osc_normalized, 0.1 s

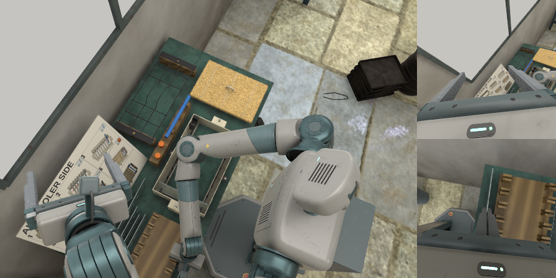R 303 296 32, 1 35 -94, 100 -1 0, 1. L 576 200 847, 66 -44 -61, -69 -68 -24, 128. Base. Camera 308 267 1460, 8 -36 -93, -92 -39 7

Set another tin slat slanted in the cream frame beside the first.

[0.011, -0.030, 0.080, 0.015, 0.012, -0.042, 1.00, 0.000, 0.000, 0.000, 0.000, 0.000, 0.000, -1.00, 0.000, 0.000, 0.000]
